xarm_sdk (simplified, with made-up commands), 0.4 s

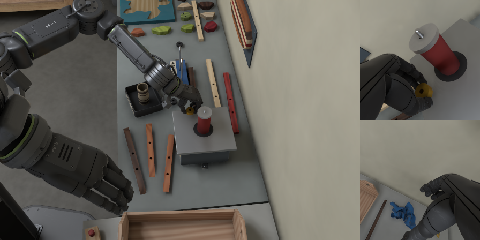R 522 -223 669, 0 0 -100, 100 0 0, 81, tips 13 -10 103, 18 89 104, 3 90 105, -11 90 102, -24 88 86. L 597 340 150, 0 0 -100, -93 -36 0, 19, tips 13 -23 104, 18 -54 106, 3 -55 105, -11 -49 103, -23 -50 92. Base. Camera 678 -447 1147, -9 60 -80, 99 15 0
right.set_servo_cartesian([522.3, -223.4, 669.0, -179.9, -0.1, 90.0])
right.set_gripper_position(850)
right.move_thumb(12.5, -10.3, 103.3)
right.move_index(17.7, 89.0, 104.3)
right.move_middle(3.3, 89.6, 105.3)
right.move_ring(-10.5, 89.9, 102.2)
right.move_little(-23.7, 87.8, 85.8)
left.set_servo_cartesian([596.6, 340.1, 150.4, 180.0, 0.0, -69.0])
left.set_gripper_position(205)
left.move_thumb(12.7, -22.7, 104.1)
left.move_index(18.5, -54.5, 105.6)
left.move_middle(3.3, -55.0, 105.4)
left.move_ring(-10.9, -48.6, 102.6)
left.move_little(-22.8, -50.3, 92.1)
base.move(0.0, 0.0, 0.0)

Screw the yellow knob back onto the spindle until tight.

right.set_servo_cartesian([522.3, -223.6, 669.0, -179.9, -0.1, 90.0])
left.set_servo_cartesian([612.7, 327.1, 227.5, 180.0, 0.0, -52.6])
left.set_gripper_position(50)
left.move_thumb(14.7, -41.4, 98.0)
left.move_index(17.5, -42.7, 101.7)
left.move_middle(3.3, -49.3, 103.3)
left.move_ring(-10.9, -49.2, 102.6)
left.move_little(-22.7, -50.3, 92.1)
base.move(-0.1, -0.1, 0.0)
